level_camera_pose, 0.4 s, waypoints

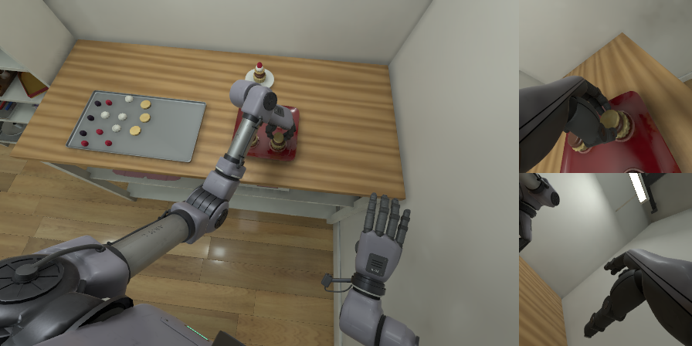R 272 522 91, 44 43 79, -7 -86 51, 96, tips 15 -12 123, 26 105 124, 5 106 125, -16 106 122, -40 102 103. L 70 661 395, 0 100 0, -100 0 -4, 32, tips 14 -21 124, 22 -69 125, 5 -68 125, -11 -41 61, -27 -38 55. Base. Camera 1524, 0 93 36, 100 0 0
R568630273544543579493414551096t500500500i500500500m500500500r500500500l500500500 L517665349500600500400500496032t500500500i500500500m500500500r500500500l500500500 B500500500

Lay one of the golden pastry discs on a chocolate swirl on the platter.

R568630273544544578493414551096 L517665349500600500400500494035t500501500i500499500m500499500r500500501
